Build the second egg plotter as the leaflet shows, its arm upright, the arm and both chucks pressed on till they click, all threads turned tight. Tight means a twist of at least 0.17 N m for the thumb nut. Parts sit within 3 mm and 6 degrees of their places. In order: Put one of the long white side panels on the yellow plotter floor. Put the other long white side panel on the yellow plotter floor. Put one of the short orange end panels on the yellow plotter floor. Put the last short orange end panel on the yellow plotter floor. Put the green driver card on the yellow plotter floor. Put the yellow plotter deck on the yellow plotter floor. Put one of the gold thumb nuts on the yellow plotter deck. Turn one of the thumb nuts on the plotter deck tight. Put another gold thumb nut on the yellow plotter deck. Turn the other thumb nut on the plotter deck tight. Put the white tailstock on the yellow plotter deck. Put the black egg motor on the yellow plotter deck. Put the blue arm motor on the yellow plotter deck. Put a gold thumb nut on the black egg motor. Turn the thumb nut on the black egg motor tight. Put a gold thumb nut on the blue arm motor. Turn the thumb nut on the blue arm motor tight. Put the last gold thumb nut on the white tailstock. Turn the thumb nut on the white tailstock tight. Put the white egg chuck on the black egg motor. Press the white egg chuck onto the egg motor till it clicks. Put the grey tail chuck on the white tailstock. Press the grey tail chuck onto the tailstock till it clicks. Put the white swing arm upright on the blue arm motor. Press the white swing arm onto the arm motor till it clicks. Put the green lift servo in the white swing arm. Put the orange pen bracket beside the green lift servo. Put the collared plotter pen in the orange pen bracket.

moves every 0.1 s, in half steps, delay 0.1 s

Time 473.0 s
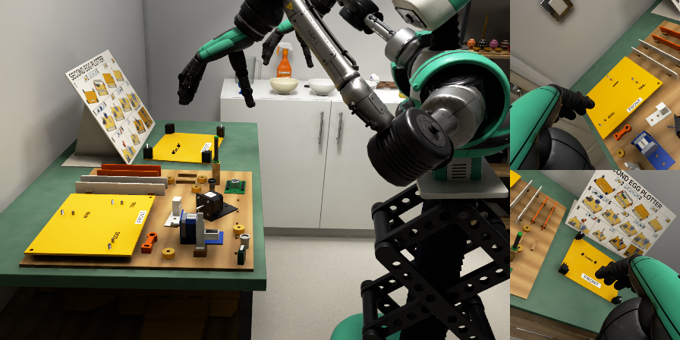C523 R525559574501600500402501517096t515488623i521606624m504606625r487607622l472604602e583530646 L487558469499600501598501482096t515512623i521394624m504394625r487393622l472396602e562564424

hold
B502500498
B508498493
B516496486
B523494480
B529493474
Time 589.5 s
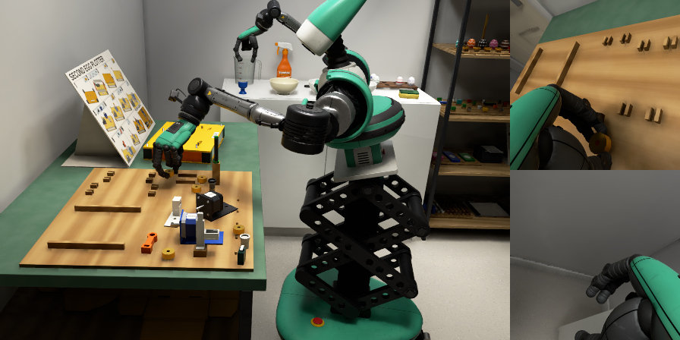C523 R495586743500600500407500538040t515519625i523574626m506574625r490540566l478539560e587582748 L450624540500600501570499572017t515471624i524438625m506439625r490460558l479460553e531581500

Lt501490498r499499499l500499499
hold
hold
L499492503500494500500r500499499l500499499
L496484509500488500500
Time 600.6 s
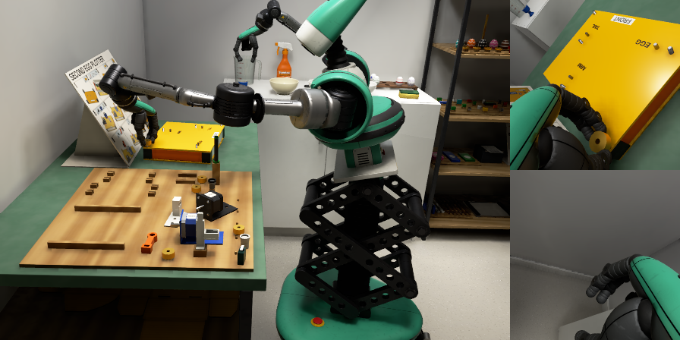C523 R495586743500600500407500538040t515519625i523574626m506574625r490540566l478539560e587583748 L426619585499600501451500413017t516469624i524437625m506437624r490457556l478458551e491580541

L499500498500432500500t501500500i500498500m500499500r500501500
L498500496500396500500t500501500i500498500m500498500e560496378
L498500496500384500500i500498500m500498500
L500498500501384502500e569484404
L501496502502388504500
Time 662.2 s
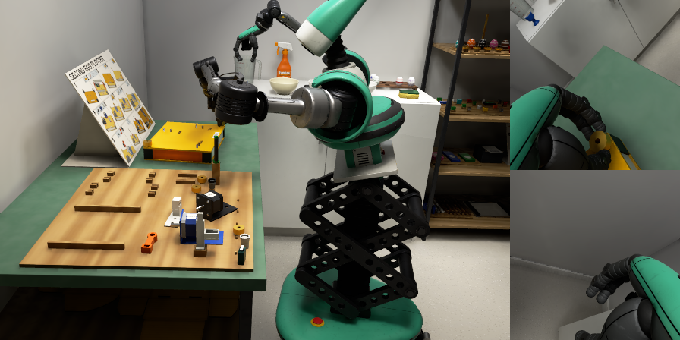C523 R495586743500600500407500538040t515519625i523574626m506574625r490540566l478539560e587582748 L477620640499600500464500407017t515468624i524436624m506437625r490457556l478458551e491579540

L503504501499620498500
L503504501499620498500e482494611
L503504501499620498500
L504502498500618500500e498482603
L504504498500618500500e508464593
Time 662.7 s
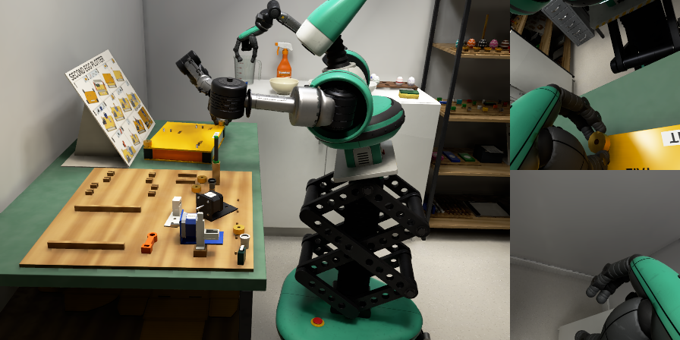C523 R495586743501600500407500538040t515519625i523574626m506574625r490540566l478539560e587582748 L477620641500600501402500482017t514468624i523437624m506437625r490457556l478458551e486581565

L504502498498604501500t501489497i500504499m500506498e518432577
L504502498498526501500t501496499i500501500m500502499e510448524
L501502497500438500500t501500500i500499500m500499500e499474460
L498502496502386499500t500500499i500498500m500498500
L497500499502374499500t501500500i500498500e501490395
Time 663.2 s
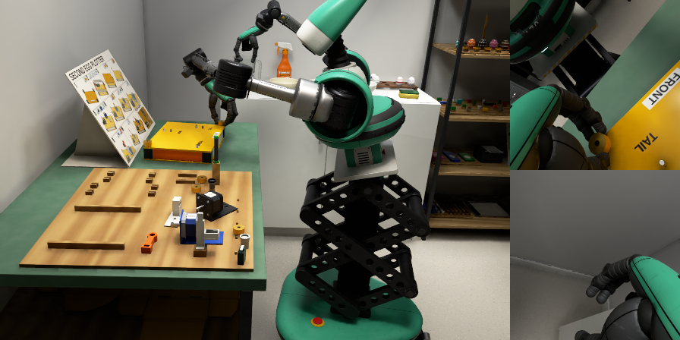C523 R495586743500600500407500538040t515519625i523574626m506574625r490540566l478539560e587582748 L478620641499600500403499523018t513471624i524437624m506437624r490457556l478458551e488571575

L498498501502372499500m500499500
L498496501502372499500e523478381
L499496498504372500500m500501500e533468387
L499496498505372502500i499500500
L500496500505378502500i499501500e550442424
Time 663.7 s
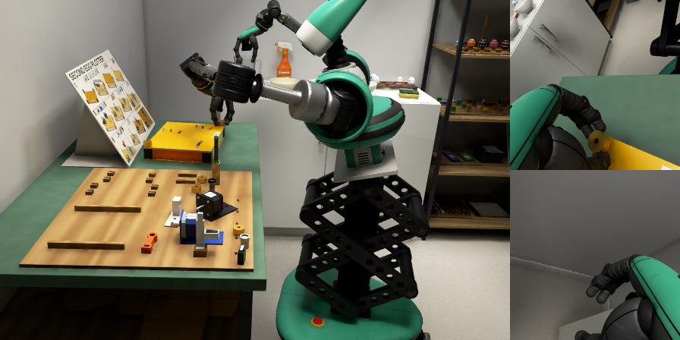C523 R495586743500600500407500538040t515519625i523574626m506574625r490540566l478539560e587583748 L477620640499600498434498425021t514471624i524434624m506434625r490457556l478458551e491567549

L500496500504384500500e557418454
L500496500503394501500
L501496502503404501500i500502499e569382523
L501496502503412501500i500502499
L502496499503420501500e596368592
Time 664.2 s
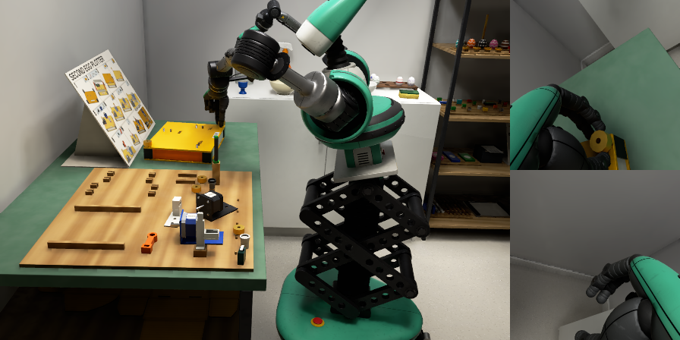C523 R495586743501600500407500538040t515519625i523574626m506574625r490540566l478539560e587583749 L477620640500600499525499403021t514471624i523435625m506435625r490457556l478458551e505546540

L501496497501428502500i500502500e583400588
L501498497498432501500e549446562
L500500500500428500500e516480539
L499500498500410500500e490500537
L499500498501392502500e462520540
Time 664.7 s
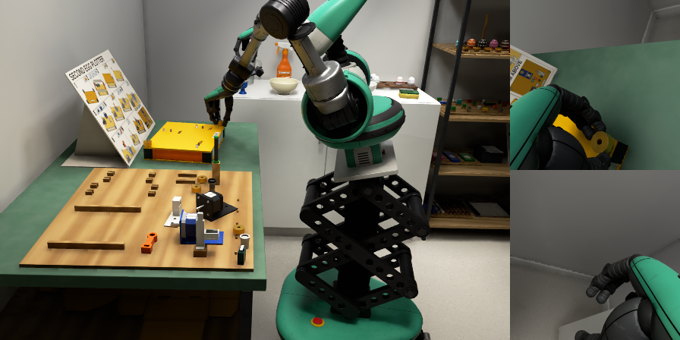C523 R495586743500600500407500538040t515519625i523574626m506574625r490540566l478539560e587582748 L477620640500600500578500437021t513471624i523436624m506435625r490457556l478458551e520526556

L500500500501380502500e436542550
L502500504500374500500i499500500e419566561
L502500504500372500500t502497499e412586569
L503504501499372498500t503496499i500501500e429584576
L502502499499372498500i501501500e468550585
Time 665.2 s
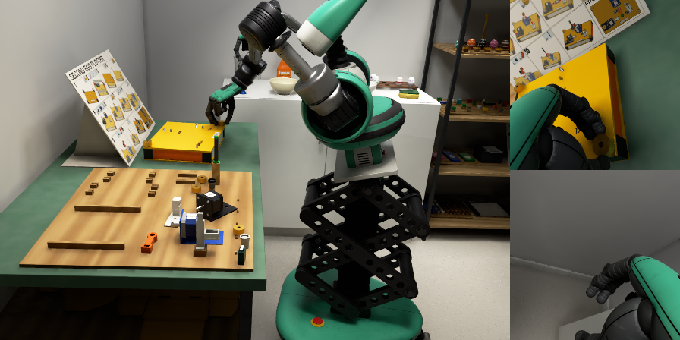C523 R495586743500600500407500538040t515519625i523574626m506574625r490540566l478539560e587583748 L477620640499600501594501533022t512473624i523436624m506435625r490457556l478458551e505538569

L503502501499378498500t505498500i501498501m500501500r500503510l501503509
L501500502499414498500t504498500m500500501
L500502500501456497500t504493499i500499500m500502499r500502508l500501506
Lt503486497i499504499m500505498r500500499l500499499
Lt503482495i499507498m500507497l501500497
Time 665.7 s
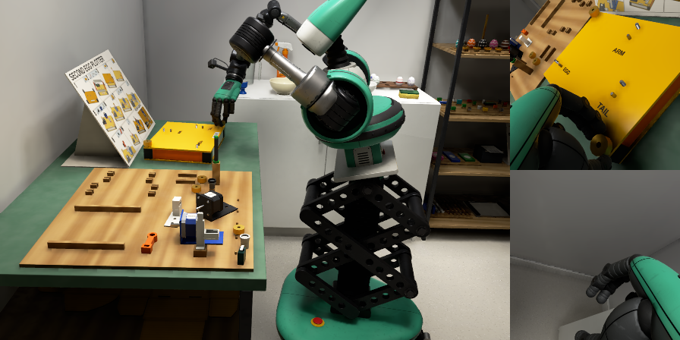C523 R495586743500600500407500538040t515519625i523574626m506574625r490540566l478539560e587582748 L478620640499600500540500592023t514474624i524435625m506435625r490460565l479461559e500547584

Ll501499497
Lt502483495i500504499m500505499r500500497l501499498
Ll500500498
L498502496499520498500r500500497l500500498e505490493
L498502496499562498500r500499497l500500498
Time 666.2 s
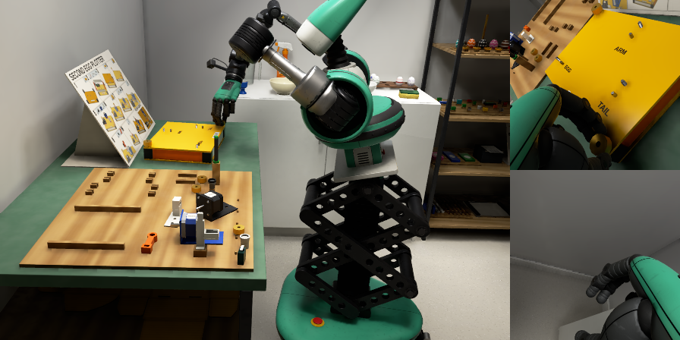C523 R495586743500600500407500538040t515519625i523574626m506574625r490540566l478539560e587582748 L478620640499600500539500592017t514472624i523439624m507439624r490460560l479460555e500547584

L497502495499598498500l500499498
L497504495500616500500r500499498l500499498e501480416
L497502495500618500500r500499498l500499498
L497502495499618498500e500500394
L495504496499618498500t500483495l500499499
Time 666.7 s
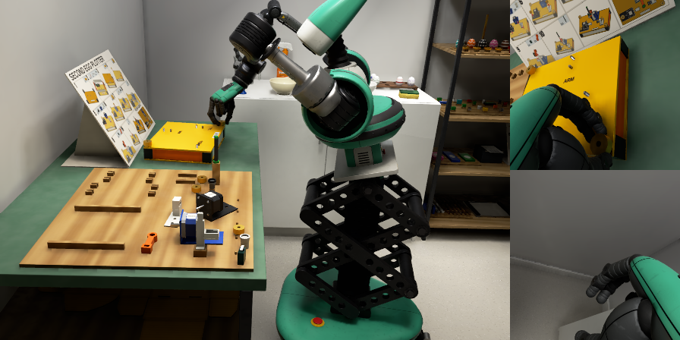C523 R495586743500600500407500538040t515519625i523574626m506574625r490540566l478539560e588582748 L478620640499600500595501530017t516472624i524439624m507440624r490458557l478459552e501543570

L496502497500620500500r499499499e501530382
L498502496500618500500
L498502496500616500500e503552399
L498504496500610500500
L497502499502602499500t499484496i499508498m499505498
